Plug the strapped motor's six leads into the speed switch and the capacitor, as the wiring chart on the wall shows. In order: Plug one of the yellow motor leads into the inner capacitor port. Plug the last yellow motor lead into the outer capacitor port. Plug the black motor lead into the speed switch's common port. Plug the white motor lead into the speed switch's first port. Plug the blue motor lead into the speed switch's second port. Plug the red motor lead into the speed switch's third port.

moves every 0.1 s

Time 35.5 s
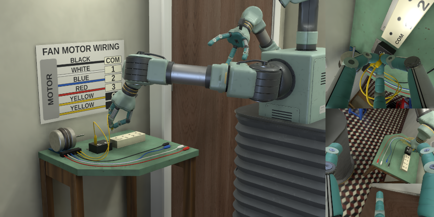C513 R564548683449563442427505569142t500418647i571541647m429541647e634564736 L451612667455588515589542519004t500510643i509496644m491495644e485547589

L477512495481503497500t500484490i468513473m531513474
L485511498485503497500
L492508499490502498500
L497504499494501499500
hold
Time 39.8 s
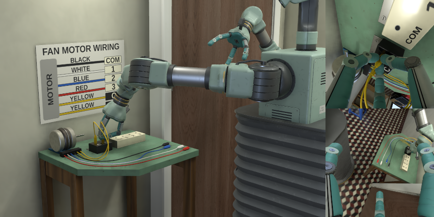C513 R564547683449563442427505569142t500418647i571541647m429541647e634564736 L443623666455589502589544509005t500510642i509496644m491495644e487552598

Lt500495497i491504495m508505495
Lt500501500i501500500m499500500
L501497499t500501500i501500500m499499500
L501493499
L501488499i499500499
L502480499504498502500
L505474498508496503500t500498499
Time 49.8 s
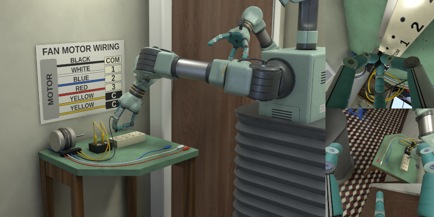C513 R564547683449563442427505569142t500418647i571541647m429541647e634564736 L455617678449586497586551507005t500510643i509495644m491495644e493545612

hold
hold
Lt500483490i464515468m537515467
L501501498
L500506497499500501500
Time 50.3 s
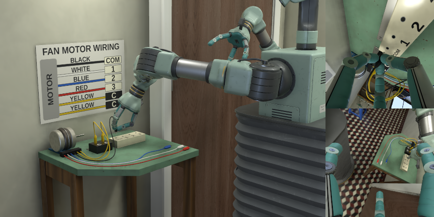C513 R564548683449563442427505569142t500418647i571541647m429541647e634564736 L455617678449586496586551506005t500510643i509495644m491495644e493545612

L500509497
L500509498
L500507499
L501505499
L501505499
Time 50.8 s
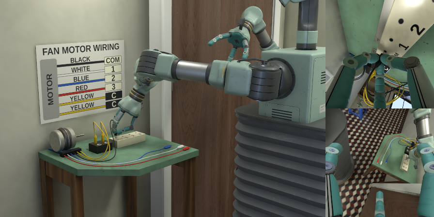C513 R564548683449563442427505569142t500418647i571541647m429541647e634564736 L455621677449586495586551506005t500510644i509495644m491495644e493547613

L501505499
L500507498
L500509497t500484491i464515467
L500513497
L500517497i464515468m536514468
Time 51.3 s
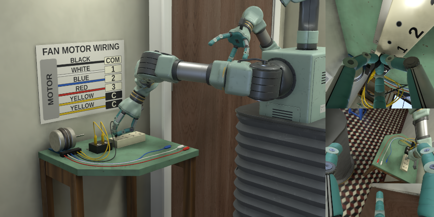C513 R564547683449563442427505569142t500418647i571541647m429541647e634564736 L455622677448585496585552506005t500509643i509494644m491494644e493549613

L499518497i465514470m536514469
Lt500479485i469519472m532519471
hold
hold
L499505497
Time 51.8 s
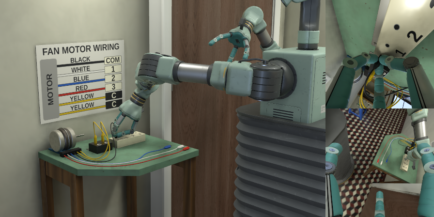C513 R564547683449563442427505569142t500418647i571541647m429541647e634564736 L455624678448585496585552506004t500507642i509493644m491493645e494550614

L499500497
L499498497
L499497497
hold
hold
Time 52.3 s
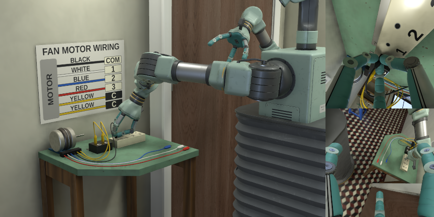C513 R564548683449563442427505569142t500418647i571541647m429541647e634564736 L455624677449586495586551505004t500509642i509494644m491494645e493549614

L500498498500500500500t500484490i475514481m525514480
Lt500494497i491505495m510505495
Lt500501500i500499500m499500500
L500497498t500501500i501499500m499499500
L500493498
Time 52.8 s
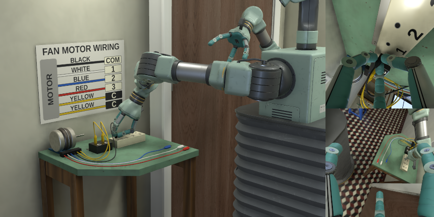C513 R564547683449563442427505569142t500418647i571541647m429541647e634564736 L455623677449586495586551505009t500511643i511493645m489493645e493549614

L500487498501500500500t500500499
L502479497505498500500t500499499
L506473496510497501500
L514471493515495501500t500498499
L522473490519494500500t500501501i502499500m497499500
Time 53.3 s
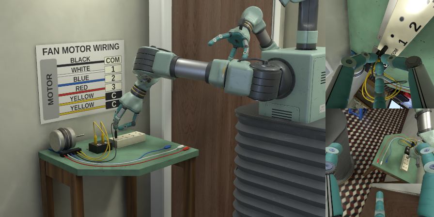C513 R564547683449563442427505568142t500418647i571541647m429541647e634564736 L457615676448586503585551514009t500511642i511493645m489493645e491544608

L529479487522493498500t500504503i504498501m496498501
L533485486523493496500t500505503m496498501
L536491485523493493500t500505502i503499501m497498501e487512458
L537495486522494491500t500504501m498499501
L537498485520494488500
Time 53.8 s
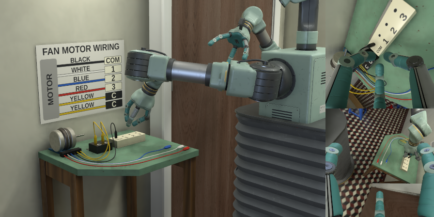C513 R564548683449563442427505569142t500418647i571541647m429541647e634564736 L471610671454585526586535537019t500518646i515491646m485491646e485544590

L537500486518494485500t500501501
L536501486515495482500i501499501
L537502487512495479500
L536503487509495477500
L536504488506495476500
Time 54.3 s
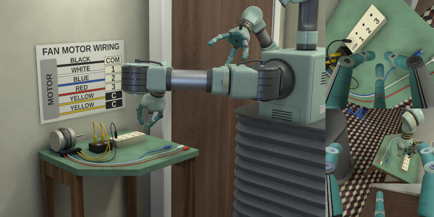C513 R564547683449563442427505569142t500418647i571541647m429541647e634564736 L487611666475588540588503548021t500518647i516491647m484491646e483552576

L536505489503495476500
L536506489501495476500
L536507490499494476500
L536509491497494476500
L533510492495494477500
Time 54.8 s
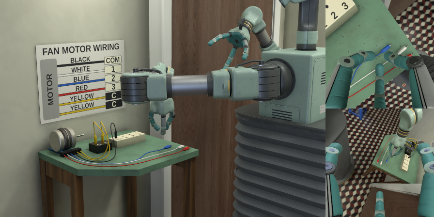C513 R564547683449563442427505569142t500418647i571541647m429541647e634564736 L502615662503592538579474555021t500518647i516490647m484491646e483558571

L530511494494494477500
L524510497494494479500
L520510499494494481500
L513508500495495485500
L509507500496496489500
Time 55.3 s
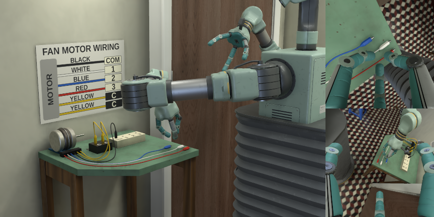C513 R564548683449563442427505569142t500418647i571541647m429541647e634564736 L511619661526591531565459564021t500518647i516490647m484491646e483563573

L504504500
hold
hold
L501499500
hold
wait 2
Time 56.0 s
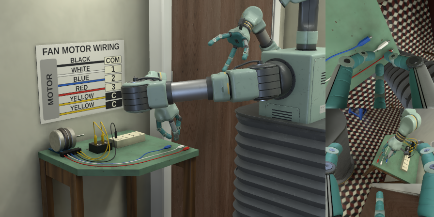C513 R564547683449563442427505569142t500418647i571541647m429541647e634564736 L512620661529591531562458566021t500518647i516490647m484491646e483565573

L505502504497501502500
L509505508495501505500
L513509513492501508500
L514512514490500509500
L513514512490500509500
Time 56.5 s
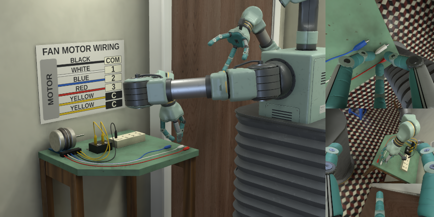C513 R564548683449563442427505569142t500418647i571541647m429541647e634564736 L515624665521595522566469569021t500518647i516490647m484491646e484564582

L510515509492500508500
L506515505
L504514502
L502512500
L501509499
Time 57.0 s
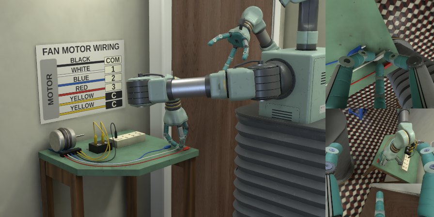C513 R564547683449563442427505569142t500418647i571541647m429541647e634564736 L517630667516597517568477570021t500518647i516490647m484491646e485564591

L501506500500500500500
L501503500
L502501501
L502500501t500501500
L503500502501500499500
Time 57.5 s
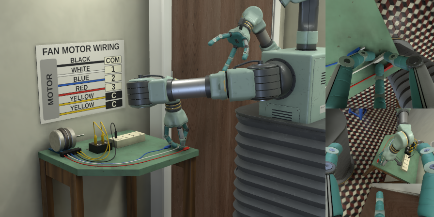C513 R564547683449563442427505569142t500418647i571541647m429541647e634564736 L518631667516597517568477570020t500517646i516490647m484491646e486566591

L503500502
L503500502t500502501
hold
Lt500502501
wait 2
L502500499502500498500i496503500m504502500
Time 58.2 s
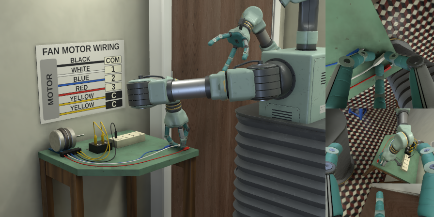C513 R564547683449563442427505569142t500418647i571541647m429541647e634564736 L518632668517597517567476570021t500519647i516490647m484491646e486566592

L502500500504500497500t500499500
L502500501505500495500t500499500i496503500m504503500
L502499501505500495500i495503500m504503500
L502499501504500496500t500497499i497502498m503502498
Lt500493497i492504495m508504495
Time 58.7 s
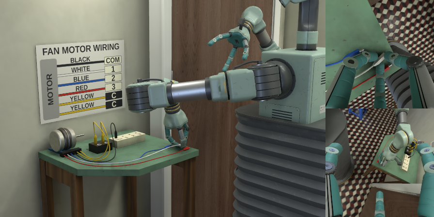C513 R564547683449563442427505569142t500418647i571541647m429541647e634564736 L519632669522595523566468568014t500518647i512494647m488494647e485569588

L502498500t500490495i487506492m513506492
L501495499501500501500t500491495i487506492
L501491499503502503500t500493497
L501487498506504507500m513505493
L501483498509507509500t500496499
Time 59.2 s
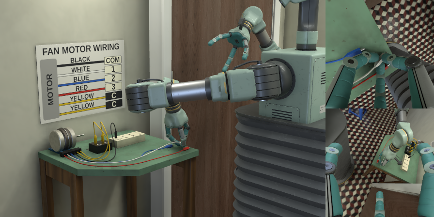C513 R564548683449563442427505569142t500418647i571541647m429541647e634564736 L519630669521594526568467566008t500512644i510496645m489495645e485568587

L501481498510507510500
L501485499507505508500t500496498i487504493
L501491499504503505500m513504493
hold
Lm514504493
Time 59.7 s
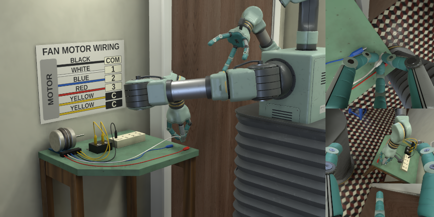C513 R564547683449563442427505569142t500418647i571541647m429541647e634564736 L519625669513593533575469558008t500512644i510495645m489495645e484565584

hold
hold
L500492500502501504500t500489494i479508486m522508486
L497484500504503508500t500480488i469514475m531514475
L489476502506506515500t500480487i468515473m533515473
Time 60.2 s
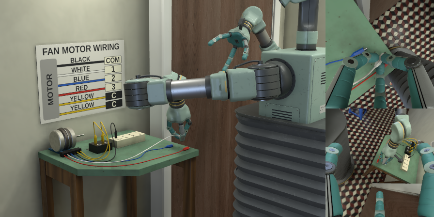C513 R564548683449563442427505569142t500418647i571541647m429541647e634564736 L519623669510593535577470557006t500511644i510496644m490495645e484564584

L479472504507507519500
L469473507506508522500i468514474
L462475509505508523500
L457480510502507524500t500482489m532514473
L455483511500507524500
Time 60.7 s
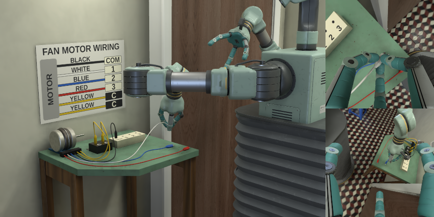C513 R564547683449563442427505569142t500418647i571541647m429541647e634564736 L505613672487590542588491546005t500510643i509496644m490495645e483555584

L453487512496507524500
L453490512492506523500
L452493512488506521500i467513473m533514473
L452496512484506518500
L451499513481505515500
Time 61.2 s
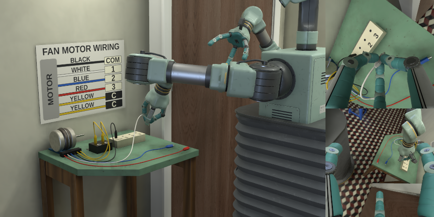C513 R564548683449563442427505569142t500418647i571541647m429541647e634564736 L485610678463586535590524536005t500510643i509495644m490495645e485546591

L452502513478505511500
L455505513477505508500
L460508511476506506500t500484490m533514472
L468511509478506504500
L475512507480505502500
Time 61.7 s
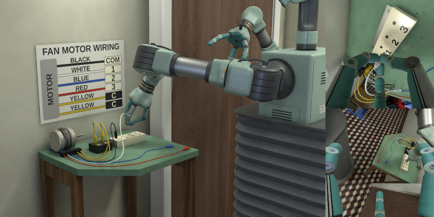C513 R564548683449563442427505569142t500418647i571541647m429541647e634564736 L466613682454589509588544517005t500510643i509495644m490495645e492542608

L484511505484504501500
L491509503489503500500i466514472m534514471
L496505501494502500500
hold
hold
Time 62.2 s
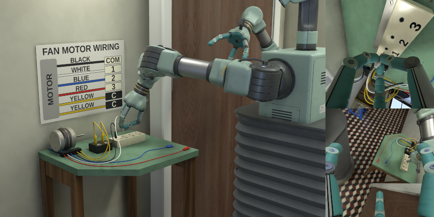C513 R564548683449563442427505569142t500418647i571541647m429541647e634564736 L461617684454589497589546506005t500510643i509495644m490495645e496544618

hold
L501503498499500505500
L501507498498500509500
L502509498498500509500t500485491i466513471m535514470
L501508498
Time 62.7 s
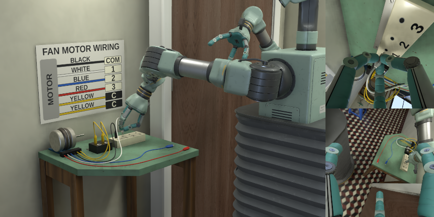C513 R564548683449563442427505569142t500418647i571541647m429541647e634564736 L461619684447585495585553506005t500510643i509495644m491495645e497545619

L501506498
L500505498
L500505499
L500506499
L500508498
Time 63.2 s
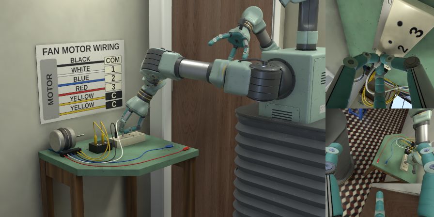C513 R564547683449563442427505569142t500418647i571541647m429541647e634564736 L461622684446584495584554506005t500510643i509495644m491495645e498546620

L500510497
L500513497
L500516497t500486492i466512472m534513471
L500515498
Lt500487493i467512474m533514472
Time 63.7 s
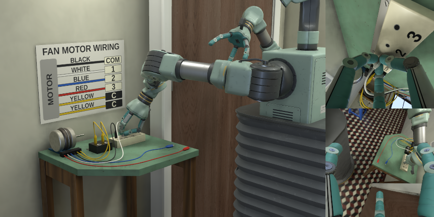C513 R564547683449563442427505569142t500418647i571541647m429541647e634564736 L462624684446584496584554506005t500508642i509493644m491492645e498548620

L499511497t500483488i471519474m530519474
hold
hold
hold
L499504497
L499499497
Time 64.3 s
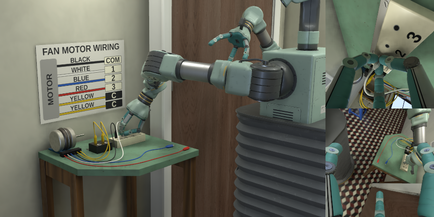C513 R564547683449563442427505569142t500418647i571541647m429541647e634564736 L462624684446584496584554506004t500507641i509493644m491493645e498549621

L499497497
L499496497
hold
L500497498
Lt500481488i470516475m530516475
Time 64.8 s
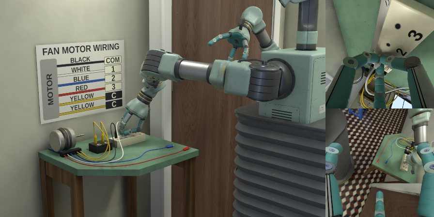C513 R564548683449563442427505569142t500418647i571541647m429541647e634564736 L461624684447584495584553505004t500509642i509495644m491495645e498548620

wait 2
L500498498t500490494i483509489m516509489
L500499498t500500499i499500500m501500500
L500498498t500501500i501499500m499499500
L500497498t500501500
L500494498
L500490498
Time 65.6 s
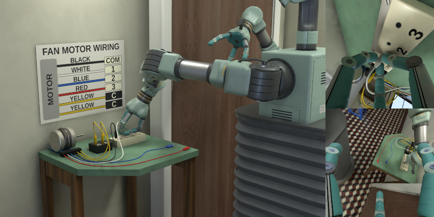C513 R564548683449563442427505569142t500418647i571541647m429541647e634564736 L461623683447584495584554506010t500513643i512494645m489494645e498547620

L501483498504499500500t500498499
L503478497509498500500
L506474494516497500500i499501499
L509474491520496499500i501500500m499500500
L514477488522496498500t500502502i503498501m497498501
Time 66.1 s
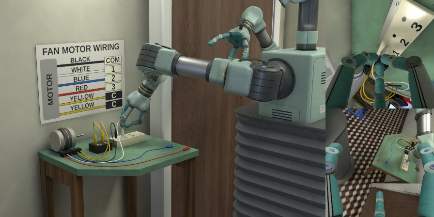C513 R564547683449563442427505568142t500418647i571541647m429541647e634564736 L463614682447584508584551518008t500511642i511494645m489494645e493542612

L519482486523496495500t500505503i504497501m496498501
L523487484522497492500t500506504i504497502
L525492483521498489500m497498501
L526496483518499486500t500503502
L526498483515499483500
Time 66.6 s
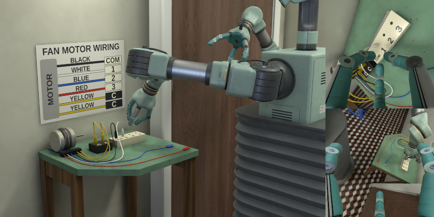C513 R564547683449563442427505569142t500418647i571541647m429541647e634564736 L473610677458585532589531534019t500517647i515491646m484491646e486543592

L526500484511499480500
L526501484508499478500t500501500
L526503485505499477500
L525504486502498476500
L525505487499498476500
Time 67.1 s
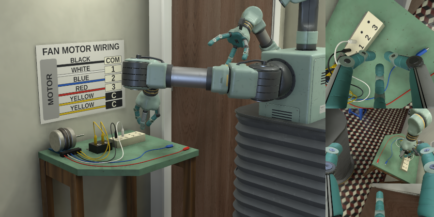C513 R564547683449563442427505569142t500418647i571541647m429541647e634564736 L484612670485591539593499537020t500518647i516491647m484491646e483549579

L525506487497498476500
L526507488495497477500
L525509489494497477500
L523510490493496477500
L521511493493496478500
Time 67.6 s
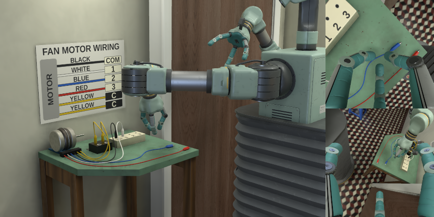C513 R564547683449563442427505569142t500418647i571541647m429541647e634564736 L494616666515594531586472543020t500518647i516491647m484491646e483553577

L517511495492496480500
L514510498493496482500
L509508500494497486500
L506506500496498490500
L503503500497499494500
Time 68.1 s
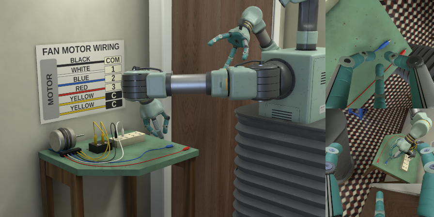C513 R564548683449563442427505569142t500418647i571541647m429541647e634564736 L499620665534591524576458550020t500518647i516491647m484491646e483558580

hold
hold
hold
L507502503498499504500
L513506506496498507500
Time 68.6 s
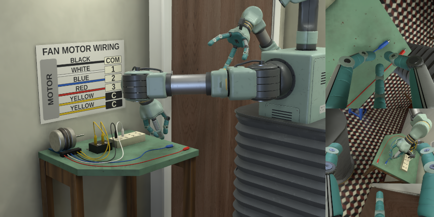C513 R564547683449563442427505569142t500418647i571541647m429541647e634564736 L500620665534591522576459551020t500518647i516491647m484491646e483558581

L518510510494498511500
L518513511493499512500
L516515510493500511500
L512516507494500509500
L508516504
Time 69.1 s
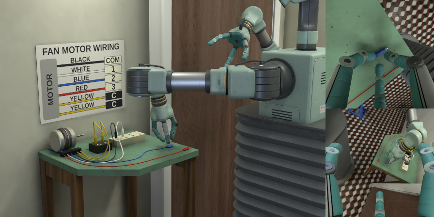C513 R564548683449563442427505569142t500418647i571541647m429541647e634564736 L506627669520597514580476555020t500518647i516491647m484491646e485557591

L505514501498500503500
L503512500
L501509499
L500506500
hold
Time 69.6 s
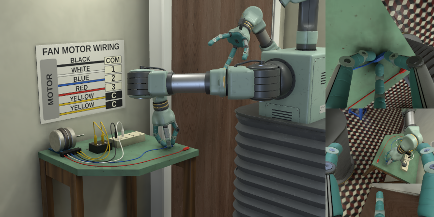C513 R564547683449563442427505569142t500418647i571541647m429541647e634564736 L507631670518597513580478555020t500518647i516491647m484491646e486559593

L502501500
L503501500500500499500
L504501501
L504501501501500499500
L503500501
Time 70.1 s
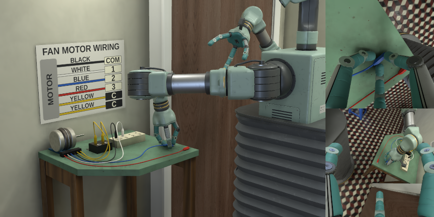C513 R564548683449563442427505569142t500418647i571541647m429541647e634564736 L508632670519597514580477555020t500518646i516491647m484491646e486560594

L502500500
Lt500502501
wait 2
L502500500501499498500t500501500i496502500m504502500
L502500500503499496500
L503500500504500494500i496502500m504502500
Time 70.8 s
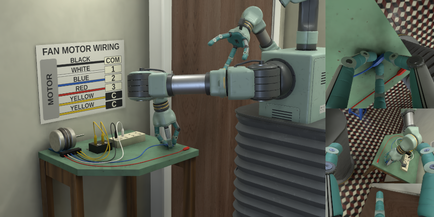C513 R564548683449563442427505569142t500418647i571541647m429541647e634564736 L508632671522596516579473555016t500518646i513493647m487492646e486561593

L502500500504500494500i496502500m504502500
Lt500498499i497502498m503502498
L502500500t500494498i492504496m507504496
L502498500501500499500t500490496i487507492m512506493
L502496500501501500500t500491496m512506493
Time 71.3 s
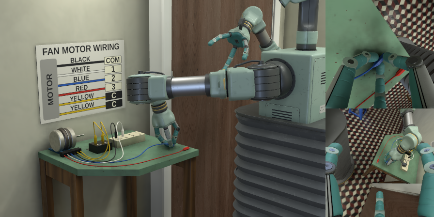C513 R564548683449563442427505569142t500418647i571541647m429541647e634564736 L508632671526595519578468554010t500515645i511495646m489495645e485563591

L502491499504503502500m512506493
L502487498507505505500i488505493m512505493
L501482498511506507500t500496498
L501481498512507508500i487504493m512504494
L501485499509505506500
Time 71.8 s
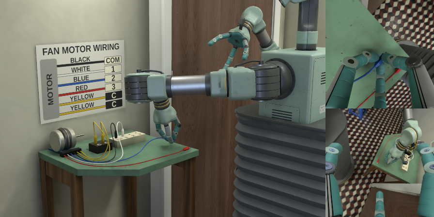C513 R564547683449563442427505569142t500418647i571541647m429541647e634564736 L509626671521594528584468545008t500513644i510496645m489495645e484561586

hold
L501496499m513503494
hold
Li487503493
hold
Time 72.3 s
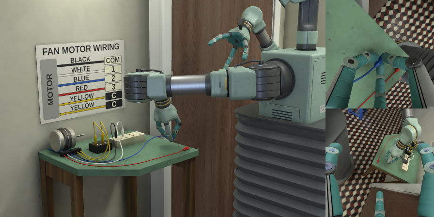C513 R564548683449563442427505569142t500418647i571541647m429541647e634564736 L509625671519593530585469542008t500513644i510495645m489495645e484560585

L501496499501501502500t500488494i478509485m522509486
L500490500503502506500t500479487i468515473m533515473
L497483501506503512500t500477485i465517469m535516469
L492476503508504517500i465516469m535516469
L486473506508505521500
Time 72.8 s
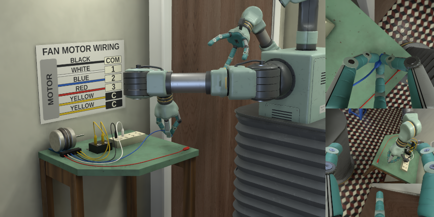C513 R564547683449563442427505569142t500418647i571541647m429541647e634564736 L507620672508593536590478538005t500510643i509496644m490495644e483557584

L479472510507505523500
L474476512506504524500t500480487
L470480514504503525500
L468484515501503525500
L466488516497502525500i465516468m535515468
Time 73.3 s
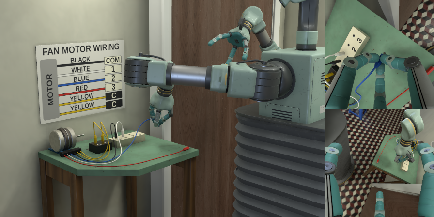C513 R564548683449563442427505569142t500418647i571541647m429541647e634564736 L494611678479588542595508532005t500510643i509496644m490495644e484548586

L466491517493501523500
L465494517489500522500
L465498518485500519500
L464501517481500516500
L466505517479500513500
